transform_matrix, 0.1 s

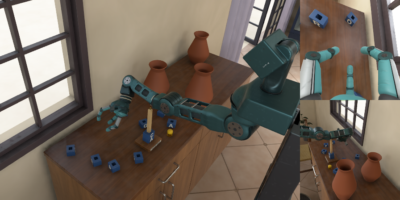R 701 65 106, 42 50 -75, 84 -53 12, 64, tips 0 -41 152, 35 20 152, -35 20 152. Base. Camera -46 841 1094, 42 -67 -61, -82 -56 5
matrix: 0.339 0.841 0.420 0.701 0.684 -0.528 0.504 0.065 0.646 0.116 -0.754 0.106; gripper: 0.064; thumb: 0.000 -0.041 0.152; index: 0.035 0.020 0.152; middle: -0.035 0.020 0.152
base: 0.000 0.000 0.000

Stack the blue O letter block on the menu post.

matrix: 0.100 0.894 0.437 0.709 0.812 -0.327 0.483 0.085 0.575 0.306 -0.759 0.108; thumb: 0.000 -0.040 0.152
